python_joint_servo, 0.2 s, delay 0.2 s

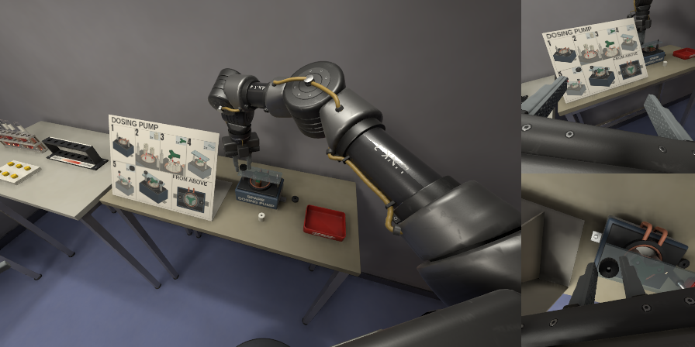R joints 101 -5 -122 46 -73 30 -40, 656 -86 991, 0 0 -100, 3 -100 0, 32. L joints 12 101 -57 106 33 40 -119, 447 468 1083, 63 -76 -15, -76 -56 -34, 110. Torso joints 768. Head -14 44. Camera 130 -19 1467, 70 -17 -70, -24 -97 0
right.servo_j([1.763, -0.089, -2.127, 0.800, -1.281, 0.531, -0.690])
right.gripper.move(0.032)
left.servo_j([0.211, 1.757, -1.001, 1.855, 0.581, 0.704, -2.080])
left.gripper.move(0.110)
torso.move(0.768)
head.move(-0.243, 0.769)

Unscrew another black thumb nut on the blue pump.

right.servo_j([1.755, -0.088, -2.102, 0.784, -1.302, 0.514, 0.251])
left.servo_j([0.210, 1.757, -1.001, 1.854, 0.582, 0.705, -2.080])
